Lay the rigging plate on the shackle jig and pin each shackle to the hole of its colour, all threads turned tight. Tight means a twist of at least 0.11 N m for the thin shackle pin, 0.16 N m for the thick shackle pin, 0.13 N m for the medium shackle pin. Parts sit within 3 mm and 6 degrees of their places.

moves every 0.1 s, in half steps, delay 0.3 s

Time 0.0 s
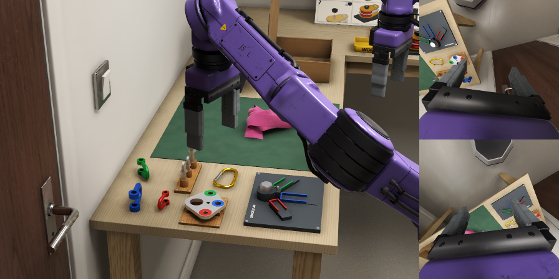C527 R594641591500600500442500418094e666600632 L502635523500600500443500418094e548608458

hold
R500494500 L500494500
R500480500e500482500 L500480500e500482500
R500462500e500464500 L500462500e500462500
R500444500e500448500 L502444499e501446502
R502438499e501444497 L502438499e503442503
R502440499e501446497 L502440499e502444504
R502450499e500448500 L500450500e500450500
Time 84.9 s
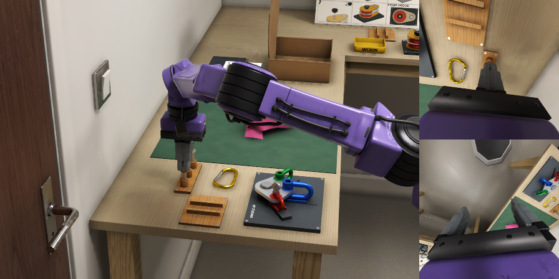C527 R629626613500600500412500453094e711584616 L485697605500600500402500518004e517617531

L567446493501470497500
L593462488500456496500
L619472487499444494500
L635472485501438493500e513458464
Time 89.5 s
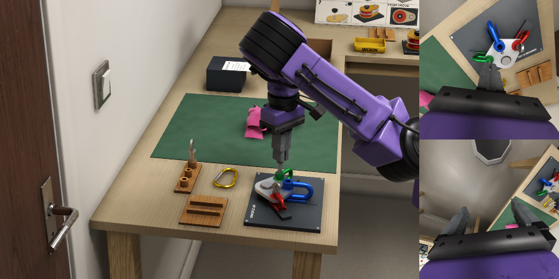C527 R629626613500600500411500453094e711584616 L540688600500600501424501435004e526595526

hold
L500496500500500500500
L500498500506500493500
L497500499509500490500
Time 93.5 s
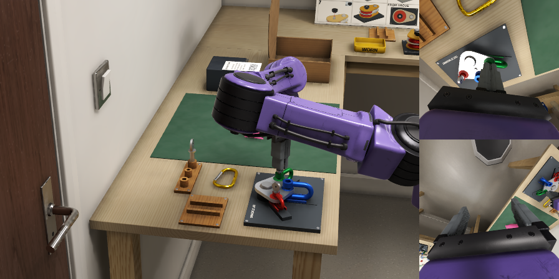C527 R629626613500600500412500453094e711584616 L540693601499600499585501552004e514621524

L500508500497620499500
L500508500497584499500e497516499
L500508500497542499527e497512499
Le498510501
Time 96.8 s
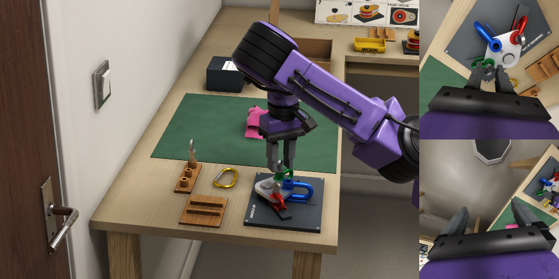C527 R628626613500600500411500453094e711584616 L540694601500600500413500450031e524598529

L500498500501354502500e556454528
L499498498501354502500
L499500498501362502500
L500498500500404500500e544474520
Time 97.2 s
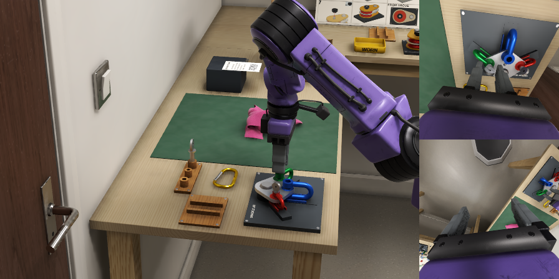C527 R629626613500600500411500453094e711583616 L540694601500600499496499400031e535587535

L500500500500452500469
hold
hold
hold
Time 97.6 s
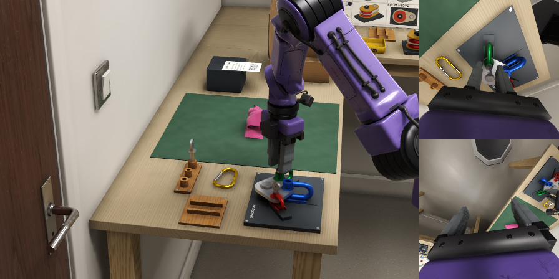C527 R629626613500600500412500453094e711584616 L540694600500600499563500422031e543582539

L500500500
hold
hold
L500500500500548500500
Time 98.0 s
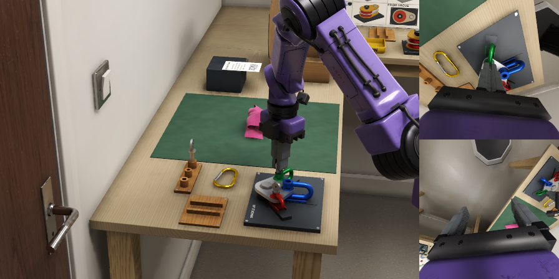C527 R629626613500600500411500453094e711584616 L540694601500600500567500426004e544582539

L499500498500594500500e455526478
L499500498499628498500
L499500498499634498500e436546469
L500500500499636498500
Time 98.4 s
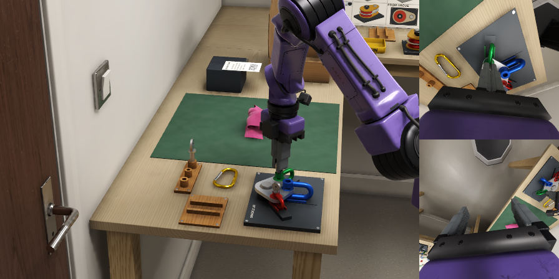C527 R629626613500600500411500453094e711584616 L540694601500600499547500412004e541584538

L500500500500636500500e445550474
L500500500499636498500
L500502500499634498500e455550476
L500502500499634498500
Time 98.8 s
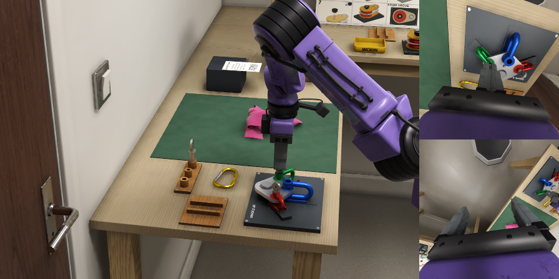C527 R629626613500600500412500453094e711584616 L540694601500600499476499403004e533590533

L500502500502634499500e465548480
L500502500502636499500
L500502500499636498500e471546484
L501502502499636498500
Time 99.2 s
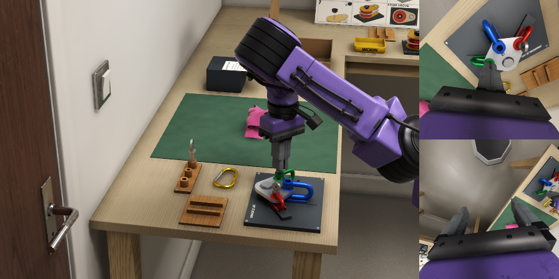C527 R629626613500600500412500453094e711584616 L540694600500600499412499452004e525598529

L501502502500636500500
L501502502500636500500e481538491
L500502500500636500500
L500502500499636498500
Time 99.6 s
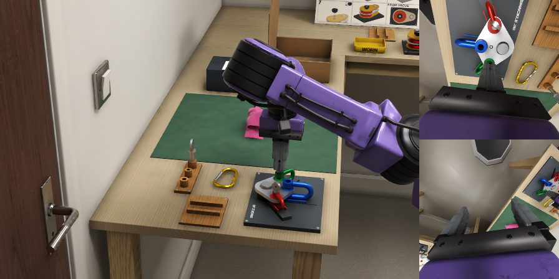C527 R629626613500600500412500453094e711584616 L540694600500600499405500533004e520606526

L500502500499636498500e487532490
L500502500499636498500
L503502501502636499500
L503502501502636499500e490530493
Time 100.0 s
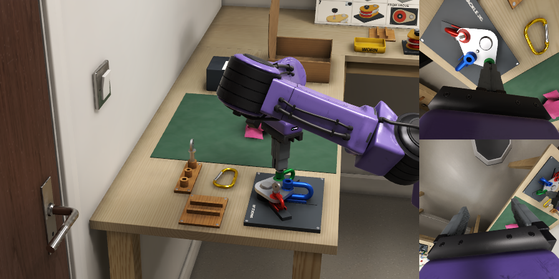C527 R629626613500600500411500453094e711584616 L540694600500600499471501596004e516613525

L502502499500636500500
L500500500499636498500
L500500500499636498500e493530499
L502500499499636498500
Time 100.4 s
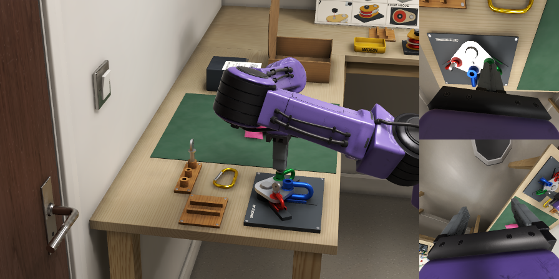C527 R629626613500600500412500453094e711584616 L540694601499600500551501586004e515619524

L502500499499636498500
L502500499499636498500
L500500500499628498500
L500500500500588500500e497520497
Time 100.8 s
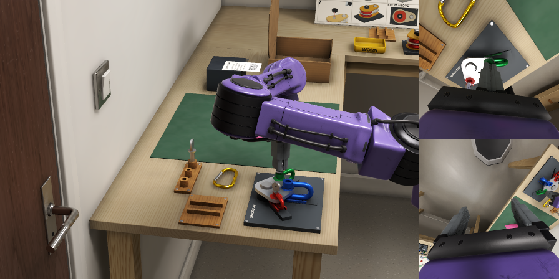C527 R628626613500600500411500453094e711583616 L540694601500600499596501530004e514622523

L500500500502544499527
hold
hold
hold
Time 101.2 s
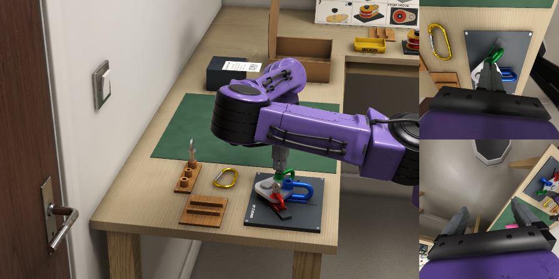C527 R629626613500600500411500453094e711584616 L540694601499600499592500461025e513626523

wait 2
L500500500498450501500
L500500500498400501500
L500500500500362500500
L502500499501356502500e504476498
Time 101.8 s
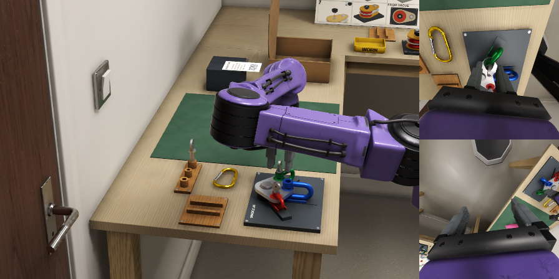C527 R629626613500600500412500453094e711584616 L540694601500600500592500461031e513626523

L502500499501354502500
L501500497500354500500
L500498500500354500500e506476504
L500498500500354500500
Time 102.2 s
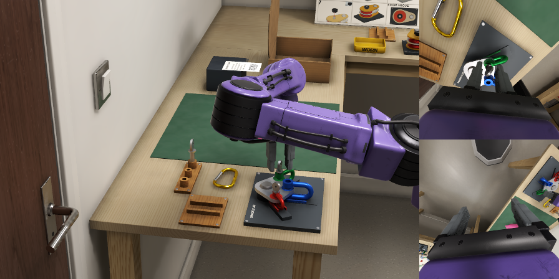C527 R629626613500600500412500453094e711584616 L540694601500600499592500539031e514621523

L500500500498354501500
L500500500499354503500e510470507
L500500500499354503500
L500500500501354502500
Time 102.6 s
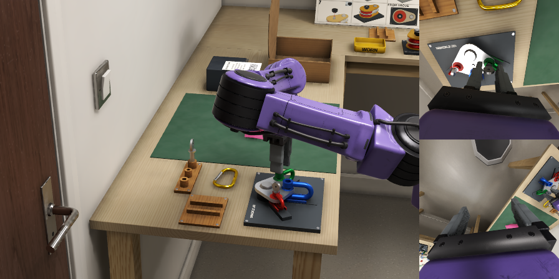C527 R628626613500600500411500453094e711584616 L540694601500600500527500596031e515617524

L500500500500352500500e514466507
L500498500500354500500
L500498500500354500500e517466510
L500498500500354500500
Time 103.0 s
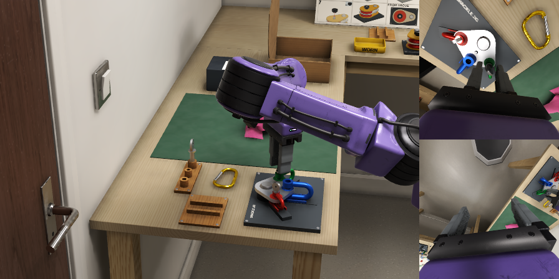C527 R629626613500600500411500453094e711584616 L540694601500600500441500581031e517611525

L500500500500354500500e523460512
L500500500500354500500
L500500500499354503500e530454518
L500498500499354503500
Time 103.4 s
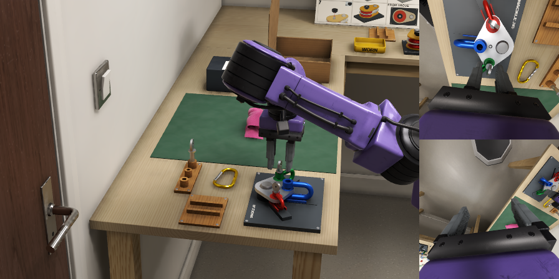C527 R629626613500600500412500453094e711584616 L540694601500600500401500516031e520606527

L500498500500354500500e539452520
L500500500500354500500
L500500500500354500500e550452524
L500500500501354502500
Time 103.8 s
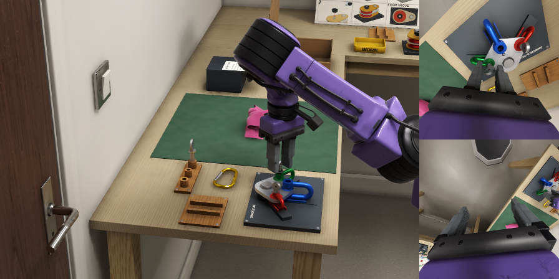C527 R628626613500600500411500453094e711584616 L540694601500600499426499432031e525597530

L500500500501354502500e558456527
L500498500501362502500
L500498500500404500500
L500498500500452500469
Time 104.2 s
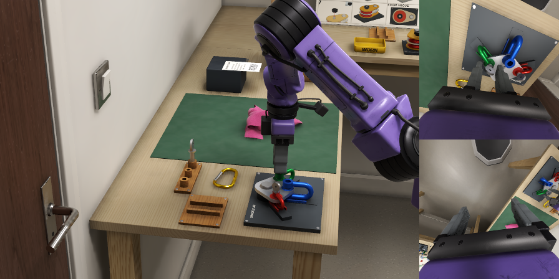C527 R629626613500600500412500453094e711584616 L540694601500600499507499400031e534588535

hold
hold
hold
hold
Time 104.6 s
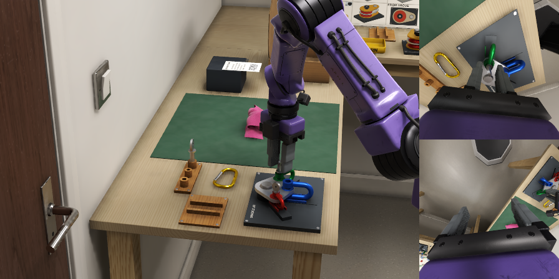C527 R629626613500600500411500453094e711584616 L540694601500600499567499425008e543583539

hold
L500500500500546500500e472514486
L500502500500592500500
L499502498500628500500e438540468
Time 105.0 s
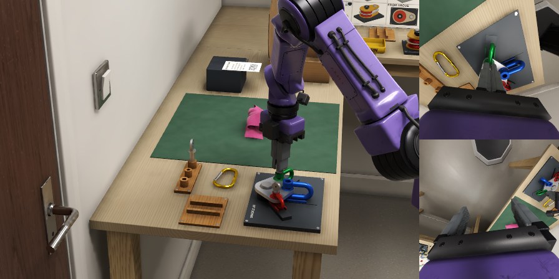C527 R629626613500600500412500453094e711584616 L540694601500600499567499425004e543583539

L499502498499636498500
L499502498499636498500e441550469
L500502500499636498500
L500502500499636498500e452552475
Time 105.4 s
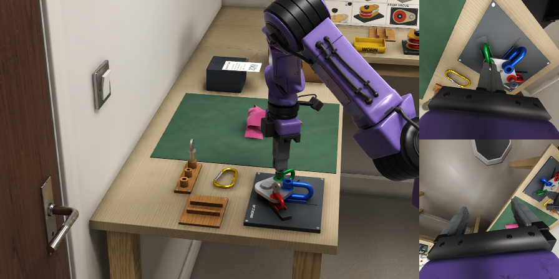C527 R629626613500600500411500453094e711584616 L540694601499600500508500400004e534588534

L500502500499636498500
L500502500499636498500e461550480
L500502500500636500500
L500502500500636500500e469546485
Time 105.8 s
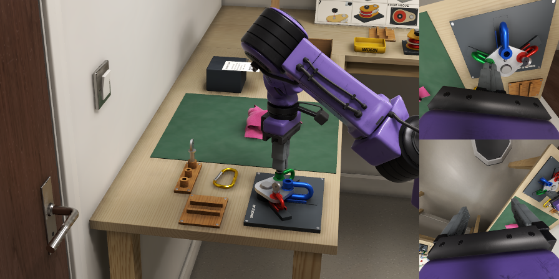C527 R629626613500600500412500453094e711584616 L540694601500600499439500421004e528595531

L500502500500636500500
L501502502499634498500e475546489
L501502502499634498500
L501502502499636498500
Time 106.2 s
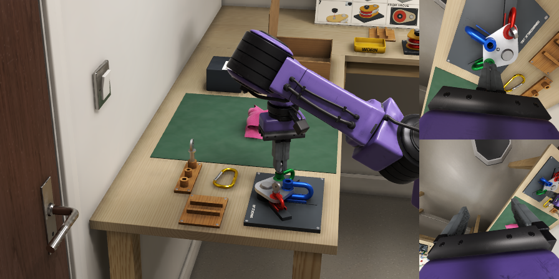C527 R629626613500600500412500453094e711584616 L540694600500600499400500502004e520605527

L500502500502636499500e485534491
L500502500502636499500
L500502500502636499500e487536490
L500502500500636500500
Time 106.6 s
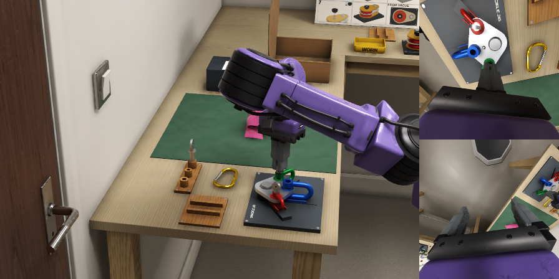C527 R629626613500600500412500453094e711584616 L540694601500600499427501568004e518610526

L501502502500636500500
L501500502500636500500e490526493
L501500502500636500500
L500502500499636498500
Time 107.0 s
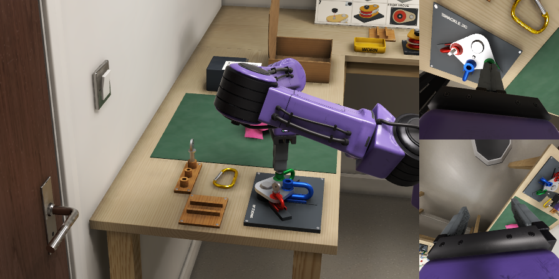C527 R629626613500600500412500453094e711584616 L540694600500600499512501599004e515617524

L500502500499636498500e492526492
L502500499501636497500
L502500499502636499500
L502500499499636498500e494526496
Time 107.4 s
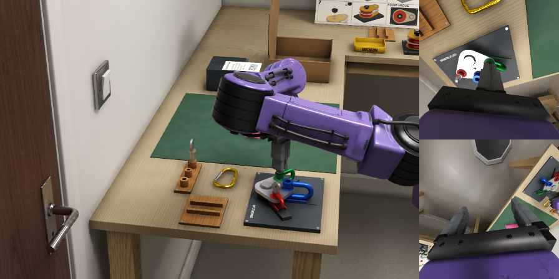C527 R629626613500600500411500453094e711584616 L540694601500600499582501558004e514621524

L500500500500628500500
L500502500499590498500
L500500500500544500527
hold
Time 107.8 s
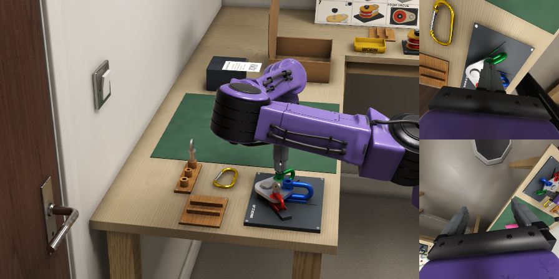C527 R628626613500600500411500453094e711584616 L540694601500600499599500488004e513624523

hold
hold
hold
hold
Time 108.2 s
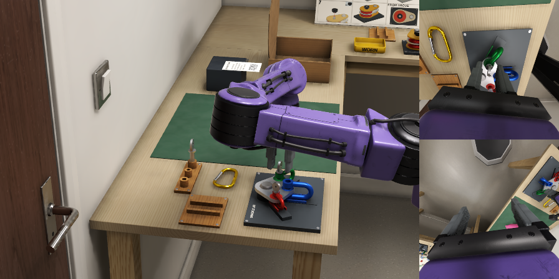C527 R629626613500600500411500453094e711583617 L540694601500600499592500460031e513626523

L500500500500450500500
L500500500500400500500
L500500500500362500500e504478498
L500500500500356500500
L500500500501354502500e504478500
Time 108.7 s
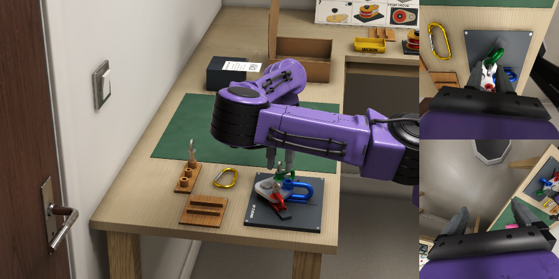C527 R629626613500600500411500453094e711583617 L540695601500600499599500485031e513625523

L500498500501354502500
L502500499500354500500e505476502
L502500499500354500500
L500500500500354500500e508478508
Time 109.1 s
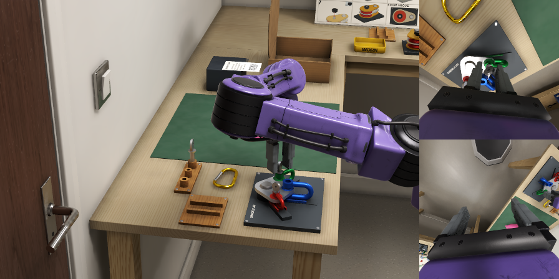C527 R629626613500600500412500453094e711584616 L540695601500600500574500567031e514621523

L500498500498354501500
L500500500500354500500
L501498502500354500500e512468508
L500500500500354500500
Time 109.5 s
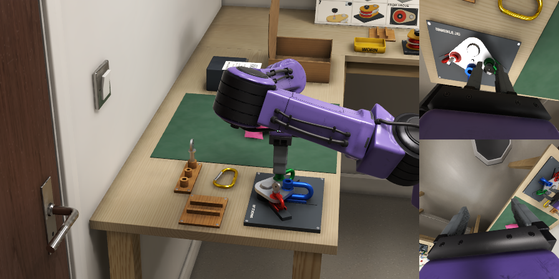C527 R629626613500600500411500453094e711584616 L540695601500600500505500600031e515617524

L500500500498352501500e513470510
L499500498498352501500
L500500500498354501500
L500500500500354500500e523456512
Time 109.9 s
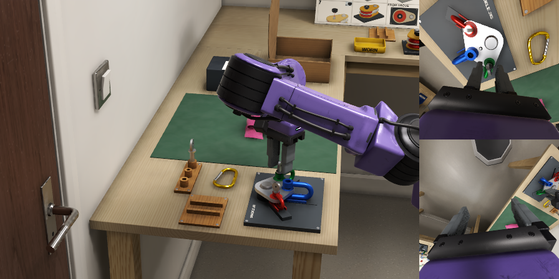C527 R629626613500600500411500453094e711584616 L540695601500600500425500566031e517612525

L500498500501354502500
L500498500500354500500e528456514
L500498500500354500500
L500500500500354500500e537456519
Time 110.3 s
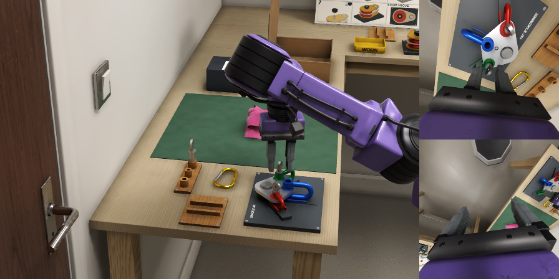C527 R629626613500600500411500453094e711583616 L540695601500600500404500471031e522603528

L500500500500354500500
L502500499500354500500e545454524
L500498500500354500500
L500498500500354500500e557454530
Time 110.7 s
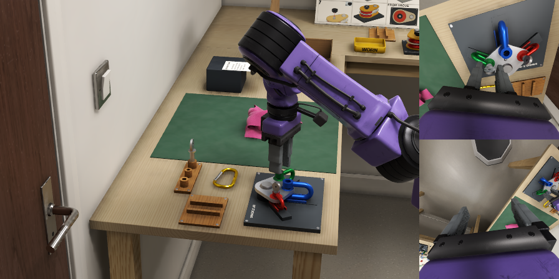C527 R629626613500600500412500453094e711584616 L540695601500600500453500412031e526596530

L500500500500362500500
L500500500500404500500
L500500500500452500469
hold
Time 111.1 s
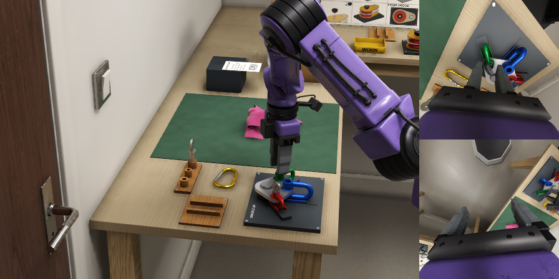C527 R629626613500600500411500453094e711584616 L540695601500600500550500413031e538585537

hold
hold
hold
hold
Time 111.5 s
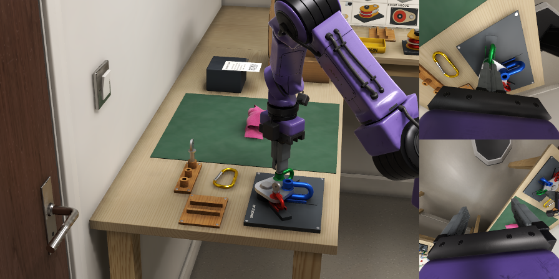C527 R629626613500600500411500453094e711584616 L540695601500600500567500426004e541584538

L499500498498548501500e475516487
L499500498500594500500
L500500500500628500500e441542469
L497500499500634500500
L500500500500636500500e445548474
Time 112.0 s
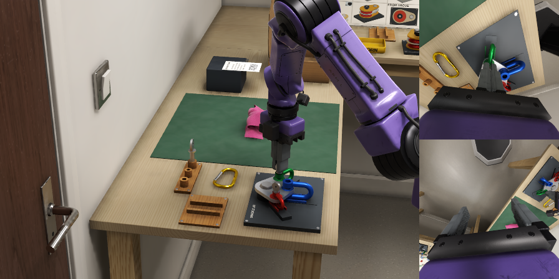C527 R629626613500600500411500453094e711584616 L541695601500600500563500422004e541584538

L498500501500636500500
L498500501500636500500e455550476
L498502501500634500500
L498500501502636499500e463552479
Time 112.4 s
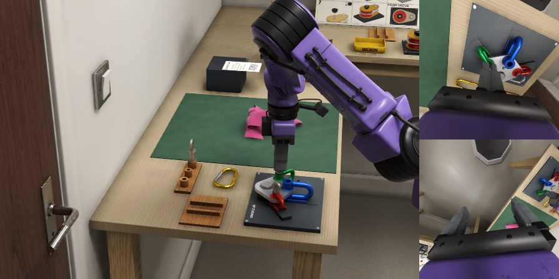C527 R629626613500600500411500453094e711584616 L541695600500600500476500403004e528594531

L499500503502636499500
L499500503500636500500e471546484
L499500503500634500500
L501500502500634500500
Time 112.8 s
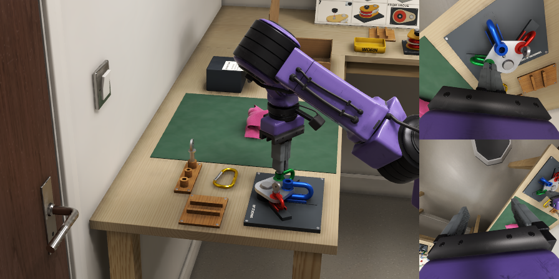C527 R629626613500600500412500453094e711584616 L540695600500600500412500452004e522602528

L501500502502636499500e482536488
L501502502502636499500
L501502502502636499500e483540490
L500500500500636500500
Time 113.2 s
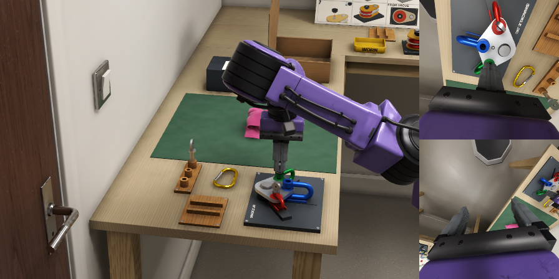C527 R629626613500600500412500453094e711584616 L540695600500600499403500522004e519607526

L500500500500636500500
L500500500500636500500e490528491
L502500499500636500500
L502500499500636500500
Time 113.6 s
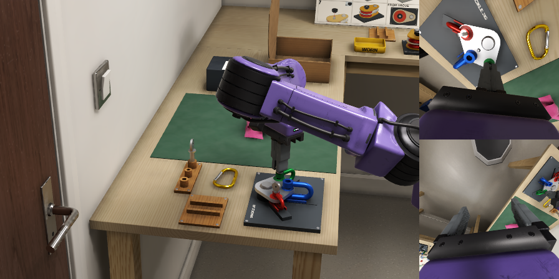C527 R629626613500600500412500453094e711584616 L540695601500600500451500587004e516614525

L502500499499636498500e492530497
L500500500499636498500
L500500500499636498500
L500500500502636499500
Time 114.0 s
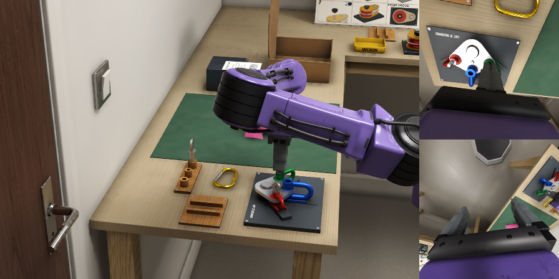C527 R629626613500600500411500453094e711584616 L540695601499600500532501595004e515618524

L502500499502636499500e496522495
L502500499500636500500
L502500499499628498500
L500500500499590498500
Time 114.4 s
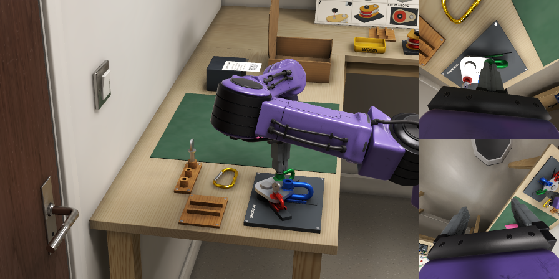C527 R628626613500600500411500453094e711584616 L540695601500600500592500539004e514623523

L500500500499544498527
hold
hold
hold
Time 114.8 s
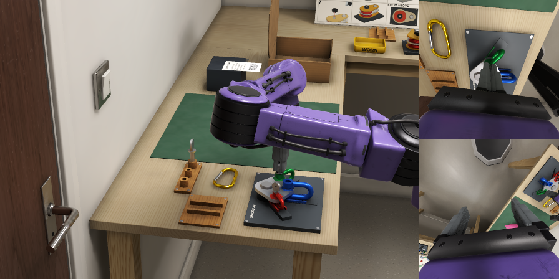C527 R629626613500600500412500453094e711584616 L540695601500600500594500465004e513626523

hold
hold
L500500500500456500500e499502498
L500500500501412502500
L500500500501378502500
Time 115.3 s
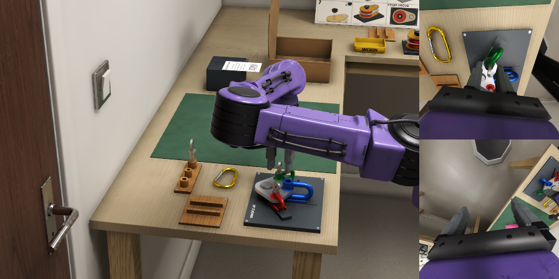C527 R629626613500600500412500453094e711584616 L540695601500600500592500460031e513626523

L500500500500372500500
L502500499500370500500e503482503
L502500499500370500500
L500500500500370500500
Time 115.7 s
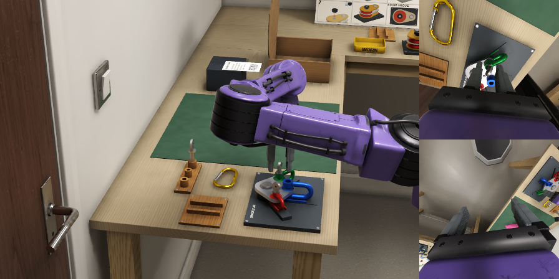C527 R629626613500600500412500453094e711584616 L540695601500600500598500520031e513623523

L500500500500370500500e506478504
L500498500500370500500
L500498500500370500500
L500498500500370500500e507476506
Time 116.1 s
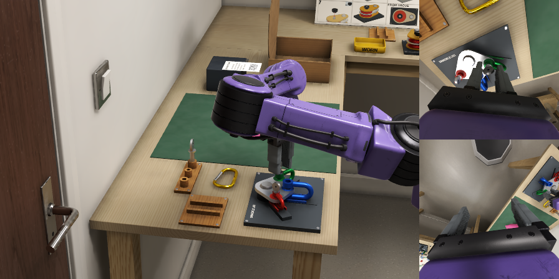C527 R629626613500600500411500453094e711584616 L540695601500600500553500585031e514620523

L500500500498370501500
L500500500498370501500
L500500500500378500500e510476507
L500500500500416500500
